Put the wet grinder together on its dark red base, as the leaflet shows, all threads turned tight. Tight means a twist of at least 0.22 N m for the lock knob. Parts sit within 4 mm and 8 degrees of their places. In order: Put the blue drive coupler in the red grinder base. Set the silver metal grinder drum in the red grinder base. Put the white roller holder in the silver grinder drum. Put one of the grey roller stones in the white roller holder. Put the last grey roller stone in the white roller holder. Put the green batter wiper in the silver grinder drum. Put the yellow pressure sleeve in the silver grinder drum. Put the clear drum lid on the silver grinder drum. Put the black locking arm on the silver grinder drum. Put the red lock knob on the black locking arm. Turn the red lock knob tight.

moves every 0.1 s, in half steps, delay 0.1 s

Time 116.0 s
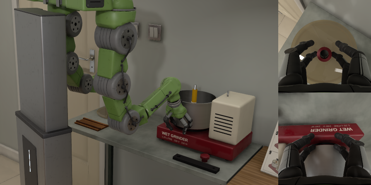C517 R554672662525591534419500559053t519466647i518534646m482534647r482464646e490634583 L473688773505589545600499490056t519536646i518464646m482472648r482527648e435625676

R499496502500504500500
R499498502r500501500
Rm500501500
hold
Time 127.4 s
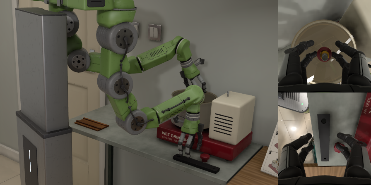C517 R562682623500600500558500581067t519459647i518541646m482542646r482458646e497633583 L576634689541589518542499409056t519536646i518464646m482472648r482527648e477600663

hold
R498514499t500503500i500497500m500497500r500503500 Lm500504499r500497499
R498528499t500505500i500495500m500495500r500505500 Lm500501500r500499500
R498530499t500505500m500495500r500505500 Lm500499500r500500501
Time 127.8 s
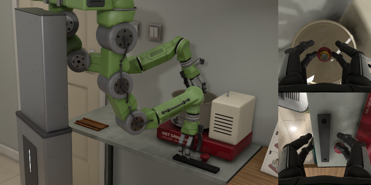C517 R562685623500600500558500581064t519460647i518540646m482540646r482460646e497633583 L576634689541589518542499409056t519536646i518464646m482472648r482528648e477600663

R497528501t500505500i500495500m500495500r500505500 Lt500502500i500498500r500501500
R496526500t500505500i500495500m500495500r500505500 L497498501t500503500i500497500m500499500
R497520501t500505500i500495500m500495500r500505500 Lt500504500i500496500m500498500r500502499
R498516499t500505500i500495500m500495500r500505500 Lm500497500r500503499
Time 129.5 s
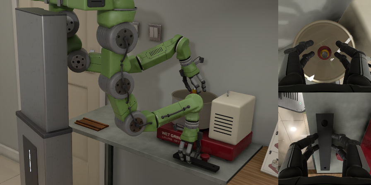C517 R562690623500600500558500581031t519478646i518525646m482524646r482477646e496634582 L574631688541589518542499409059t519537646i518462647m482463647r482538647e477600663

R501422498507508490500 L452428512498500499500
R507400499513512487500 L436430544497498501500r500499500
R511386501518516482500 L423436574496496504500
R517382506521520479500 L420440590496494504500
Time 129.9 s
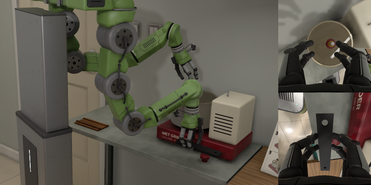C517 R563671623509599508564488576031t519478646i518525646m482524646r482477646e494633581 L563616694541590517542498409059t519537646i518462647m482463647r482537647e472597665

R522384513521520479500 L422442591500492504500
R526390533517516484500 L424440581503492504500
R526398555514510489500 L429440567503492504500
R528408574507504495500 L446450551503494504500
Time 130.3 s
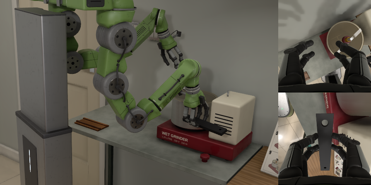C517 R569646628524595520570468564031t519478646i518525646m482524646r482477646e497631582 L546603712539590519547498412059t519537646i518462647m482463647r482537647e465592672

R527416585500500500500 L463466533503496504500
R525422593493496505500 L480482517
R526426596488490510500
R524430599484486514500
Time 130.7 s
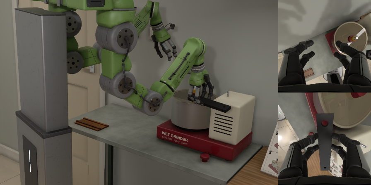C517 R575629648522596519570471565031t519478646i518525646m482524646r482477646e511619596 L540597719537591521549500413059t519537646i518462647m482463647r482537647e463587675

R522434600480482517500
R522442596480482517500
R522452591483484516500
R518474576488488514500
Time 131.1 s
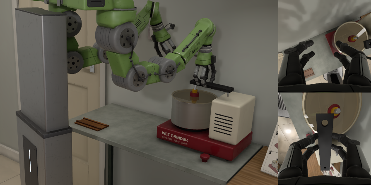C517 R580616669507600505564491576031t519478646i518525646m482524646r482477646e525591615 L539597719537591521549500413059t519537646i518462647m482463647r482537647e463587675

R513496555493490510500
R506516532
R502528510500498500500
R497526496
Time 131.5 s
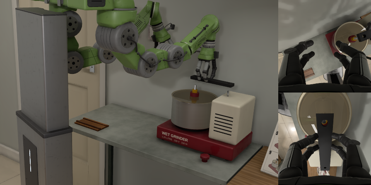C517 R583616681500600500560500580031t519478646i518525646m482524646r482477646e532579627 L540597719537591521549500413059t519537646i518462647m482463647r482537647e463587675

hold
R497502496
R499500497
hold
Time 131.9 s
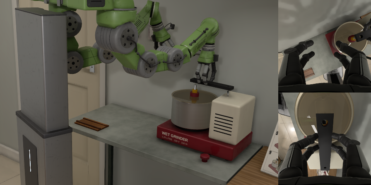C517 R583619681500600500559500580031t519478646i518525646m482524646r482477646e532582627 L539597719537591521549500413059t519537646i518462647m482463647r482537647e463587675

hold
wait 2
Re492460489
R496498494 L499498497
hold
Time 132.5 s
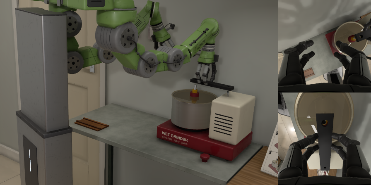C517 R583619681500600500559500580031t519478646i518525646m482524646r482477646e532582627 L539597719537591521549500413059t519537646i518462647m482463647r482537647e463587675

hold
L497500496
R497496496
hold
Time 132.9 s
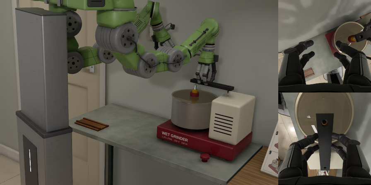C517 R583619680500600500559500580031t519478646i518525646m482524646r482477646e532582627 L540597718537591521549500413059t519537646i518462647m482463647r482537647e463587675

R496500494501496498500
R496504494
R497506496500498500500
R498510499e500498500 Le504502502
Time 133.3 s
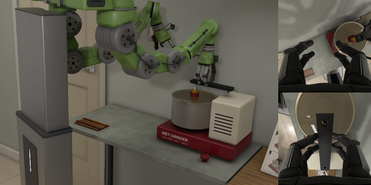C517 R583620680500600500558499581031t519478646i518525646m482524646r482477646e532583626 L540597718537591521549500413059t519537646i518462647m482463647r482537647e463587675

R496516498
R497520496
R497522496
R497520496
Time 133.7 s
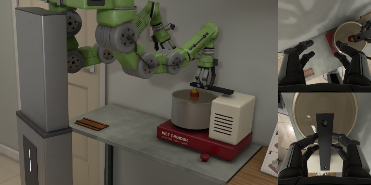C517 R583624680500600500558500582031t519478646i518525646m482524646r482477646e532585626 L540597718537591521549500413059t519537646i518462647m482463647r482537647e463587675

R497516496
R497510496
R496504498
hold
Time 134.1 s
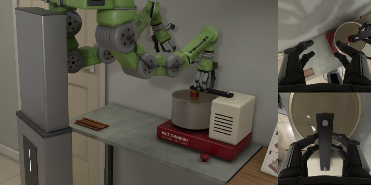C517 R583628680500600500558500582031t519478646i518525646m482524646r482477646e531588626 L540597718537591521549500413059t519537646i518462647m482463647r482537647e463587675

hold
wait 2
Rt500522491i500467486m500468486r500531487
R497496496t500504499i500494499m500494499r500506499
Rt500499500i500501500m500501500r500499500
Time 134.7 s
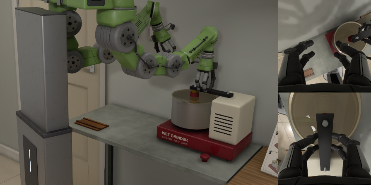C517 R583628680500600500558499582032t519478646i518525646m482524646r482477646e531588626 L540597718537591521549500413059t519537646i518462647m482463647r482537647e463587675

Rt500499500i500501500m500501500r500499500
R499498497t500499500i500501500m500501500r500499500
R498496499t500498500i500501500m500501500r500499500
R498478499t500492500i500507500m500507500r500493500
R497462496t500490500i500508500m500508500r500490500
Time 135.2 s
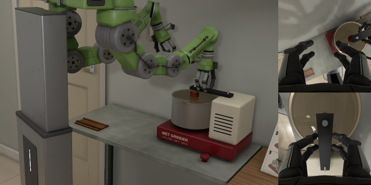C517 R583627680500600500558500582038t519474646i518528647m482528647r482474646e531587626 L540597718537591521549500413059t519537646i518462647m482463647r482537647e463587675

R495458484502494496500t500493500i500505500m500506500r500492500
R490466466506488492500m500502500r500496500
R484478443510470485500
R477490426508450479500
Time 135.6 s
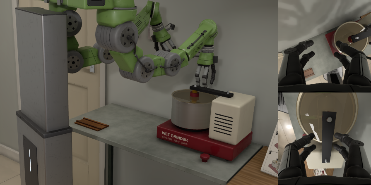C517 R582619675505600504552494585052t519466646i518534647m482534647r482466646e530586623 L540597719537591521549500413059t519537646i518462647m482463647r482537647e463587675

R475502416506436474500
R477514411503428470500
R481532412500422469500
R488552416495420469500
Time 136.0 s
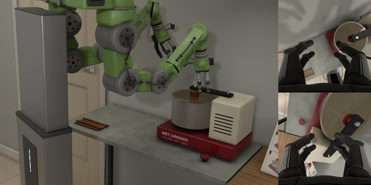C517 R577621657521596516502483599052t519466646i518534647m482534647r482466646e517600606 L539597718537591521549500413059t519537646i518462647m482463647r482537647e463587675

R496572422489422472500
R501590427482424478500
R505600436476426490500
R508604444470430501500
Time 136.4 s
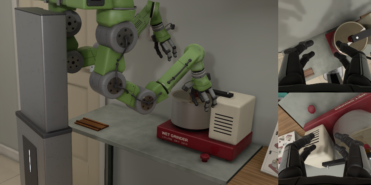C517 R577638641527594522444497583052t519466646i518534647m482534647r482466646e505615590 L540597718537591521549500413059t519537646i518462647m482463647r482537647e463587675

R510610449468436511500
R511610456469440518500
R509604464474456521500
R506596474479476521500
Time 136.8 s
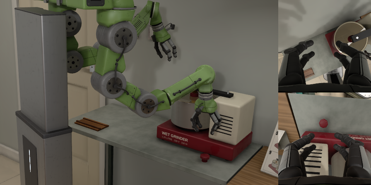C517 R579662630509599509412504547052t519466646i518534647m482534647r482466646e506617587 L540597718537591521549500413059t519537646i518462647m482463647r482537647e463587675

R501576485487492513500
R499552493493500505500
R497526496
R496508498
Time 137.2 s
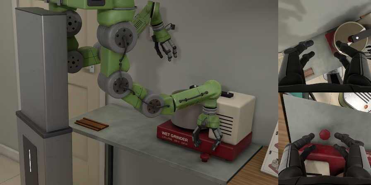C517 R580678627500600500409500541052t519466646i518534647m482534647r482466646e512618590 L540597718537591521549500413059t519537646i518462647m482463647r482537647e463587675

R498500499
hold
Re504472504
Re504472504
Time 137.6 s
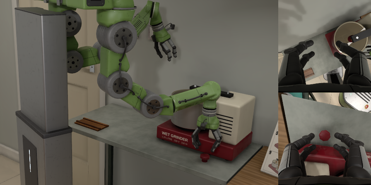C517 R580678627500600500409500541052t519466646i518534647m482534647r482466646e512618590 L540597718537591521549500413059t519537646i518462647m482463647r482537647e463587675

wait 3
R497498501
hold
R499498502
hold
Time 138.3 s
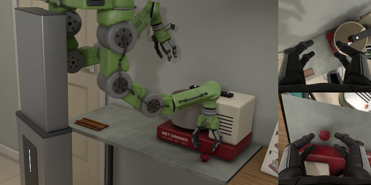C517 R580678627500600500409500541052t519466646i518534647m482534647r482466646e512618590 L540597718537591521549500413059t519537646i518462647m482463647r482537647e463587675

hold
R498520499t500501500i500499500m500499500r500501500
R500538500t500505500i500495500m500495500r500505500
R499540502 L498498499
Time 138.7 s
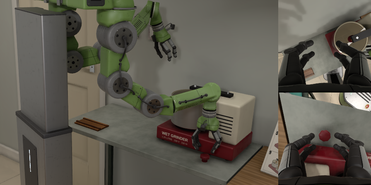C517 R580682627500600500409500541051t519466646i518534647m482534647r482466646e512618590 L540597718537591521549500413059t519537646i518462647m482463647r482537647e463587675

R497534501t500505500i500495500m500495500r500505500
R496528498t500505500i500495500m500495500r500505500
R498518499t500505500i500495500m500495500r500505500
R498508499t500505500i500495500m500495500r500505500
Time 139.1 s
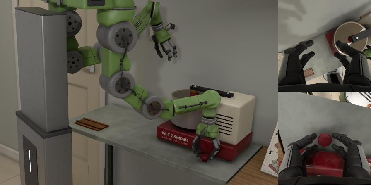C517 R580689628500600500409500541039t519473646i518528647m482527647r482472646e512620590 L540597718537591521549500413059t519537646i518462647m482463647r482537647e463587675

Rt500505500i500495500m500495500r500505500
Rt500505500i500495500m500495500r500505500
Rt500505500i500495500m500495500r500505500
Rt500505500i500495500m500495500r500504500
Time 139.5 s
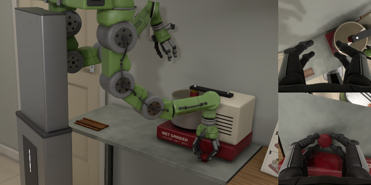C517 R580690628500600500409500541027t519479647i518522647m482522647r482478646e512620590 L540597718537591521549500413059t519537646i518462647m482463647r482537647e463587675

Rt500499500i500495500m500495500r500504500
Ri500500499m500499500r500505500
Rt500502499i500498499m500498499r500501499
R498496499t500517494i500479491m500479491r500520491
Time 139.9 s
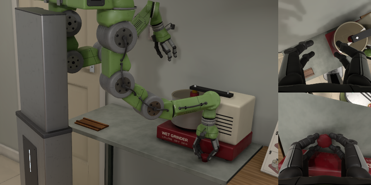C517 R580690628500600500409500541025t519479647i518520647m482519647r482481647e512620590 L540597718537591521549500413059t519537646i518462647m482463647r482537647e463587675

R498478499t500527488i500464482m500465481r500534482
R501456498t499526487i500464480m500464480r500535481
R502438496502498496500t499525487i500465480
R503424490505492489500t499525487i500464480m500465480r500534481
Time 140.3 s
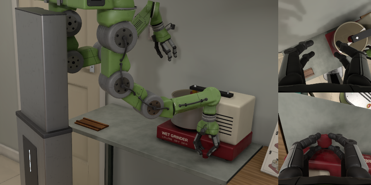C517 R581683627501600501409501541017t520484646i518517646m482516645r482484645e512619590 L540597718537591521549500413059t519537646i518462647m482463647r482537647e463587675

R512412479510468480500t499528485i500460476m500461476r500538477
R521404466509442473500t499531482i500456471m500458472r500542473
R526408461504426469500t498533480i500455468m500456469r500544470
R529418459501418467500
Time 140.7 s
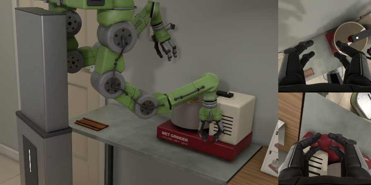C517 R585664622516598510402515512016t520484645i518517645m482515645r482484645e506618585 L540597718537591521549500413059t519537646i518462647m482463647r482537647e463587675

R534422459495416466500
R536422460488416465500i500455469
R536420473483416467500
R536418491479418470500
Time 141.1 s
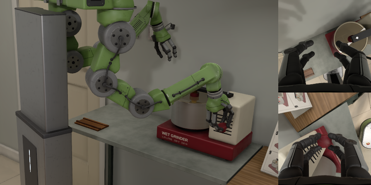C517 R593646614531593520421537451016t520485645i518517645m482515645r482484645e503615580 L540597718537591521549500413059t519537646i518462647m482463647r482537647e463587675

R533418514473418473500
R530422535469416478500
R524430554466416483500
R519438565465418489500
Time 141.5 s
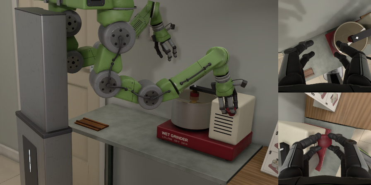C517 R600629619535591522474532409016t520485645i518517645m482515645r482484645e511607582 L540597718537591521549500413059t519537646i518462647m482463647r482537647e463587675

R515446574464418496500
R513450578464416500500
R510456579467414504500
R507460580470416507500
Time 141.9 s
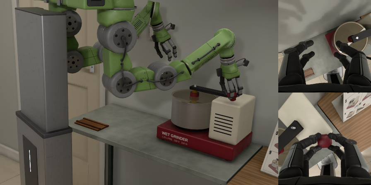C517 R604618635524596515535506407016t520485645i518517645m482515645r482484645e523591593 L540597718537591521549500413059t519537646i518462647m482463647r482537647e463587675

R509464580473428513500
R510466583479440516500e568408574
R509476580485456517500e564428574
R508492573490478515500e554444567
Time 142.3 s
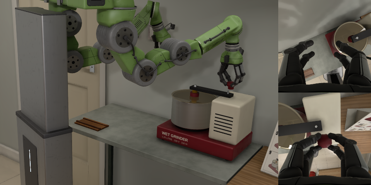C517 R606611653507600505577497436016t520485645i518517645m482515645r482484645e537571608 L540597718537591521549500413059t519537646i518462647m482463647r482537647e463587675

R503508553493492510500e536470549
R499524524498498504500i501455468m501456470r501543471e519506525 Le505498503
R497528505e507524508 Le504496502
R499514497
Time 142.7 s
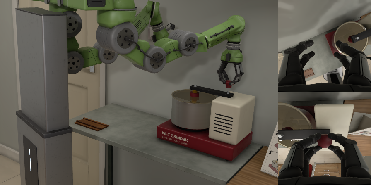C517 R607614663500600500581500442016t520485645i518517645m482515645r482484645e544563618 L540597719537591521549500413059t519537646i518462647m482463647r482537647e463587675

hold
R497500496
R496500498500500500500
hold
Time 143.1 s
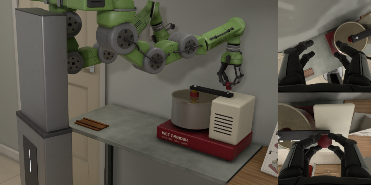C517 R607616663500600501581500442016t520485645i518517645m482515645r482484645e544566618 L540597718537591521549500413059t519537646i518462647m482463647r482537647e463587675

hold
R496498496
R494500495
R496506496499500497500
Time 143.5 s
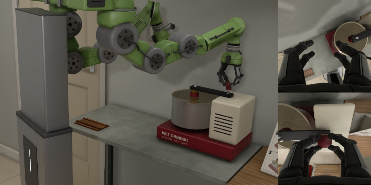C517 R607616663500600500581500442016t520485645i518517645m482515645r482484645e544566618 L540597718537591521549500413059t519537646i518462647m482463647r482537647e463587675

R496510498
R496512498500500500500
R496510498
R496510498
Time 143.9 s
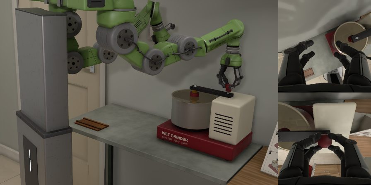C517 R607618662501600500581499442016t520485645i518517645m482515645r482484645e544568618 L540597718537591521549500413059t519537646i518462647m482463647r482537647e463587675

R496508498
R496504498i501455468m501456470r501543472
R496502498i501455468m501456470r501543472
Ri501455468m501456470r501543472
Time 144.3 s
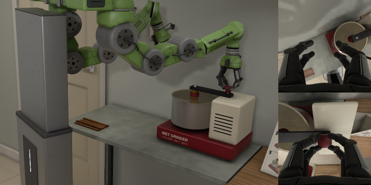C517 R607620662501600500581499442016t520485645i518516645m482515645r482484645e544569618 L540597718537591521549500413059t519537646i518462647m482463647r482537647e463587675

Ri501455468m501456470r501543472
R496502498500508500500i501455468m501456470r501543472
R496502498500550500500i501455468m501456470r501543472
R496502498500594500500i501455468m501456470r501543472
R496502498500614500500i501455468m501456470r501543472
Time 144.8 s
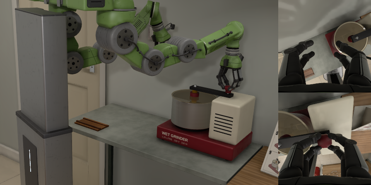C517 R607620662501600500564500423016t520485645i518516645m482515645r482485645e544570618 L540597718537591521549500413059t519537646i518462647m482463647r482537647e463587675

R496502498500618500500i501455468m501456470r501543472
R496502498500620500500i501455468m501456470r502543472
R497502496500620500500i501455468m502456470r502543472
R497502496500620500500i501455468m502456470r502543472
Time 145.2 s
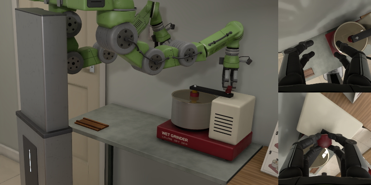C517 R607620662501600500480500402016t520485645i518516645m482515645r482484645e545574618 L540597718537591521549500413059t519537646i518462647m482463647r482537647e463587675

R497502496500620500500i502455468m502456470r502543472
R497502496500620500500i502455468m502456470r502543472
R497502496500620500500i502455468m502456470r502543472
R497502496500620500500i502455468m502456470r502543472
